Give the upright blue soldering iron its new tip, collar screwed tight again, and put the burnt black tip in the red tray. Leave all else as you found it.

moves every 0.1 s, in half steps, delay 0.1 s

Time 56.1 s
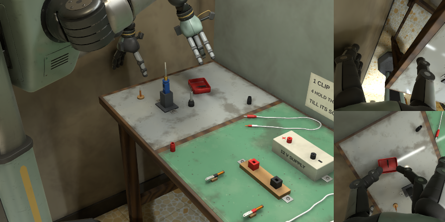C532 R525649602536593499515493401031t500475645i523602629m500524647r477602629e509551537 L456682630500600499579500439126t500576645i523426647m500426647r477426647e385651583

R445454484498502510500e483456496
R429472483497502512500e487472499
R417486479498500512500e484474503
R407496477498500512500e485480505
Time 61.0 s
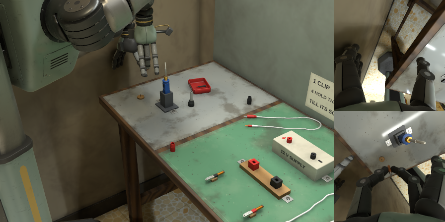C532 R478651580501600493515493401003t500489645i523593636m500510647r477594636e512547532 L455683630500600499579500439126t500576645i523426647m500426647r477426647e385651583

R554430459
R550436463r500499501e517462438
R539460470499500498500
R524494481
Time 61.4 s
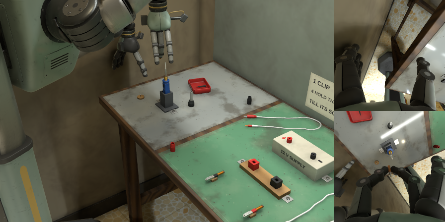C532 R491637571501600494515493401003t500489645i523593636m500510646r477594636e519537514 L456682630500600499579500439126t500576645i523426647m500426647r477426647e385651583

R511512491r500501499
hold
R497502499
Rr500499500
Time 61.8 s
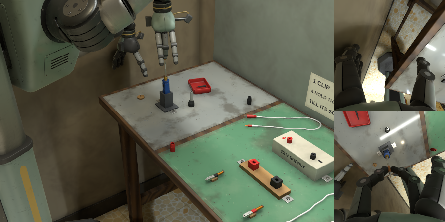C532 R493639570502600493515493401003t500489645i523593636m500510646r477595636e520538513 L456683630500600499579500439126t500576645i523426647m500426647r477426647e385651583

hold
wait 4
R497500499
hold
hold
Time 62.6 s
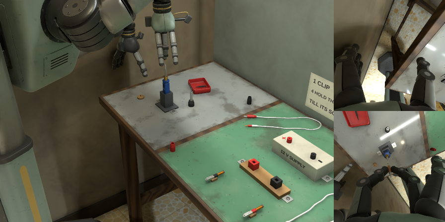C532 R492639570502600493515493401003t500489645i523593636m500510646r477593636e519538513 L456683630500600499579500439126t500576645i523426647m500426647r477426647e385651583

hold
R498498501
R502500504
R502502504
hold
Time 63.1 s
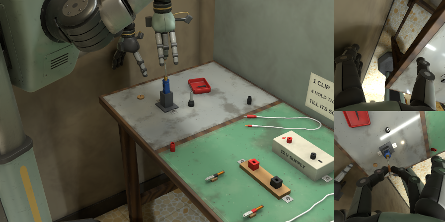C532 R493639571502600493515493401003t500489645i523593636m500510646r477593636e519539514 L456682630500600499579500439126t500576645i523426647m500426647r477426647e385651583

R499502498
R497506499
R497508499
R497508499
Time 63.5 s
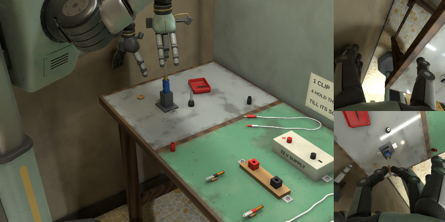C532 R493641571502600493515493401003t500489645i523593636m500510646r477593636e520539514 L456682630500600499579500439126t500576645i523426647m500426647r477426647e385651583

R497508499
R497508499
R499508498
R499508498
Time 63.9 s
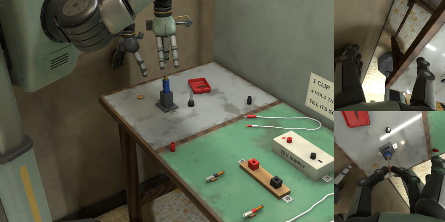C532 R493642571502600493515493401003t500489645i523593636m500510646r477593636e520540515 L456683630500600499579500439126t500576645i523426647m500426647r477426647e385651583

R497508499
R497508499
R497508499
R497508499
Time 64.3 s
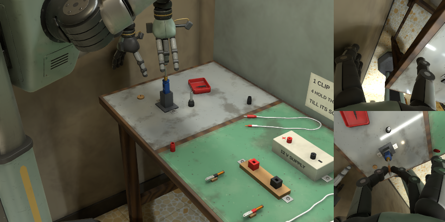C532 R493645571502600493515493401003t500489645i523593636m500510646r477593636e520542515 L456683630500600499579500439126t500576645i523426647m500426647r477426647e385651583

R497508499
R499510498
hold
R497502499
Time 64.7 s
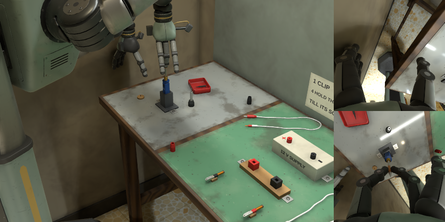C532 R493647571502600493515493401003t500489645i523593636m500510646r477593636e520543516 L456683630500600499579500439126t500576645i523426647m500426647r477426647e385651583

hold
hold
hold
Rt500502499m500498499
R499496498t500501500m500499500
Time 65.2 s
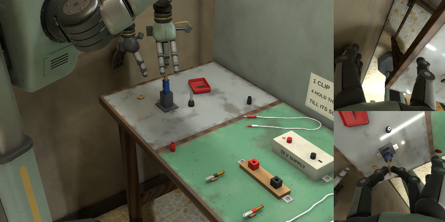C532 R493647571502600493515493401003t500489645i523593636m500510646r477593636e521543516 L456682630500600499579500439126t500576645i523426647m500426647r477426647e385651583

Rt500499500m500501500
hold
Rt500498500m500501500
Rt500498500m500501500
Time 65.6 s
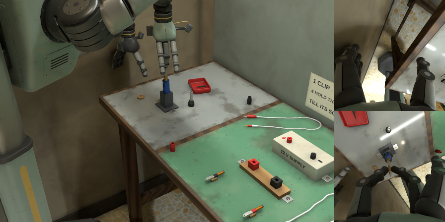C532 R493647571502600493515493401005t500488645i523593636m500511647r477593636e521543516 L456682630500600499579500439126t500576645i523426647m500426647r477426647e385651583

Rt500495500m500505500
R497496499t500491500i500505497m500508500r500505497
R497480499t500489500i500507495m500511500r500507495
R502468499t500489500i500507495m500510500r500507495
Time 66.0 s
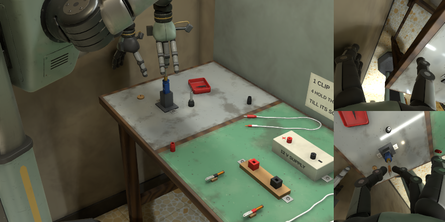C532 R493647571502600493515493401013t500484645i523594636m500515647r477594635e521543516 L456683630500600499579500439126t500576645i523426647m500426647r477426647e385651583

R516480497t500493500i500505496m500506500r500504496
R532502499r500503497
R550530500m500501500
R564550501r500504496e514526496
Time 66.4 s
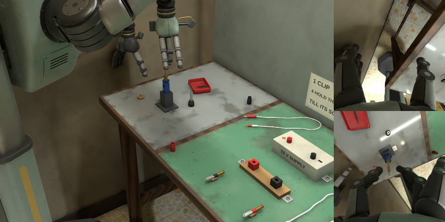C532 R498644571502600493515493401032t500475645i523602630m500524647r477599632e522543513 L455682630500600499579500439126t500576645i523426647m500426647r477426647e385651583

R567562499r500504496e514532498
R565564498e515540500
R549570498e517556504
R530576498e517566508
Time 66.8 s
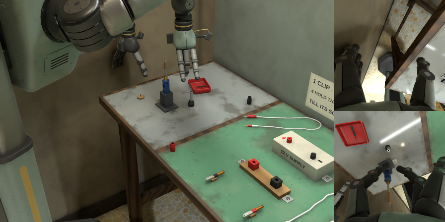C532 R513658571501600493515493401032t500474645i523602630m500524647r477599633e525552513 L456683630500600499579500439126t500576645i523426647m500426647r477426647e385651583

R513568499
R502550499r500504496
R497526499
hold
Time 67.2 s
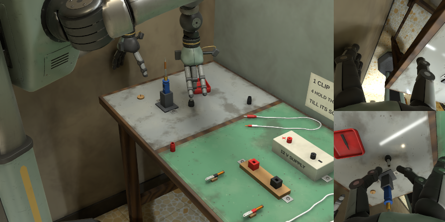C532 R516672571501600493515492401032t500474645i523602630m500524647r477598633e527560514 L456683630500600499579500439126t500576645i523426647m500426647r477426647e385651583

hold
Rr500504496
hold
hold
R495510498t500504500m500496500
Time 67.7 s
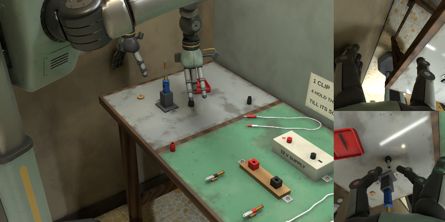C532 R516672571502600493515493401032t500474645i523602630m500524647r477598633e527560514 L456683630500600499579500439126t500576645i523426647m500426647r477426647e385651583

R494522496t500506500m500495500
R497528497m500495500
R497528499t500506500m500495500
R497522499t500506500m500495500
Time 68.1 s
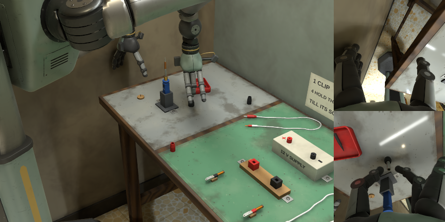C532 R515676570502600493515493401024t500478645i523602630m500520647r477598633e527563515 L456682630500600499579500439126t500576645i523426647m500426647r477426647e385651583

R497512499t500506500m500495500
Rt500506500m500495500
Rt500506500m500495500
Rt500506500m500495500
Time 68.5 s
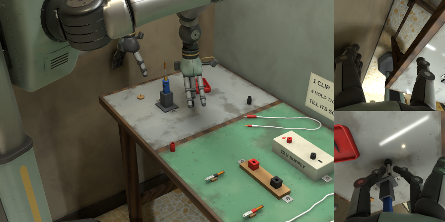C532 R515680570502600493515493401013t500485645i523602630m500515647r477598633e527565516 L456682630500600499579500439126t500576645i523426647m500426647r477426647e385651583

Rt500506500m500494500
Rt500502499m500498499
Rt500504498i500499501m500493497r500503497
R499496498t500504497i500496504m500491495r500499500
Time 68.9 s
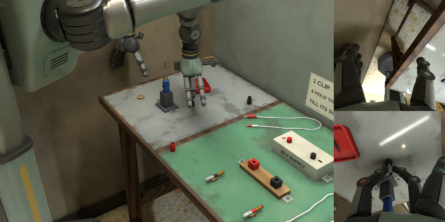C532 R515680570502600493515493401006t500488646i523602630m500512647r477598633e527565516 L456683630500600499579500439126t500576645i523426647m500426647r477426647e385651583

R499478498t500506497i500494505m500490496r500498502
R497452499t500506498i500493506m500491497r500498502
R494426501500492500500i500494505r500499501
R489410500500482500500i500495504e493442488
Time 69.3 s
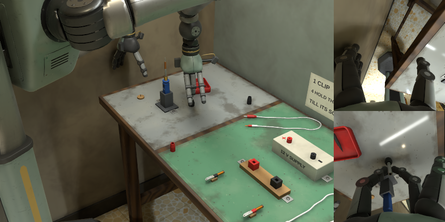C532 R515673570502600493516493401005t500489645i523596635m500511647r477594636e527560514 L456683630500600499579500439126t500576645i523426647m500426647r477426647e385651583

R482404499500470500500
R476402500500458500500
R469404498500446500500
R462408499497440499500
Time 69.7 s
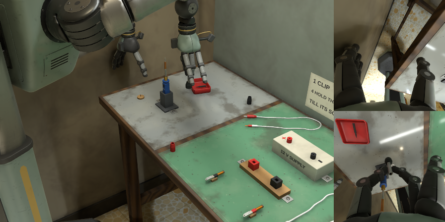C532 R512655571503600494536494407005t500489645i523592638m500511647r477594637e525549511 L456682630500600499579500439126t500576645i523426647m500426647r477426647e385651583

R456412499497438499500
R450412500500440500500
R449412498500444500500e469440494
R450418500498452501500
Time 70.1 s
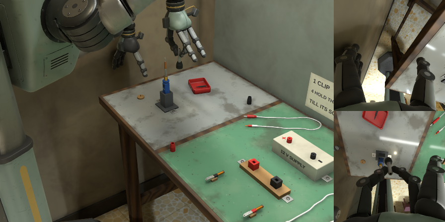C532 R502633571506600496577493437005t500489645i523592638m500511647r477593637e519533507 L456683630500600499579500439126t500576645i523426647m500426647r477426647e385651583

R454440500498466501500
R461466500500478500500e476468504
R476502500500488500500e480478509
R488526498e493498514
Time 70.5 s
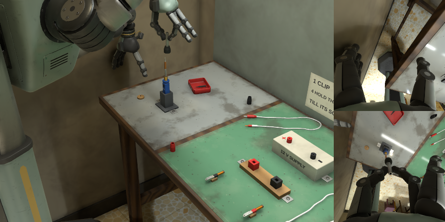C532 R493622571507600497590492457005t500489645i523592638m500511647r477593637e513525508 L455683630500600499579500439126t500576645i523426647m500426647r477426647e385651583

R495524498
hold
hold
hold
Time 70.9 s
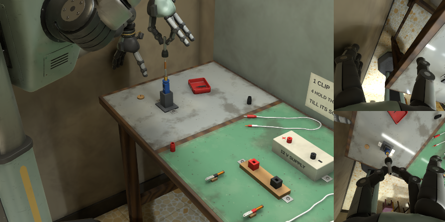C532 R493626571507600497590492457005t500489645i523592638m500511647r477593637e514526509 L456683630500600499579500439126t500576645i523426647m500426647r477426647e385651583

hold
hold
hold
R497502499
R497506497
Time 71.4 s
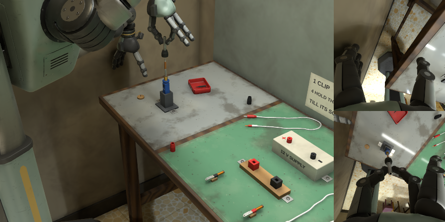C532 R493626571507600497590493457005t500489645i523592638m500511647r477593637e514526509 L456683630500600499579500439126t500576645i523426647m500426647r477426647e385651583

R497514497
R499524498
R499528498
R497530499
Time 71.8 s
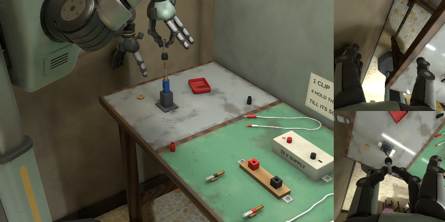C532 R493630571507600497590493457005t500489645i523592638m500511647r477593637e515529510 L455682630500600499579500439126t500576645i523426647m500426647r477426647e385651583

R497532499
R497536499
R499540498
R499544498
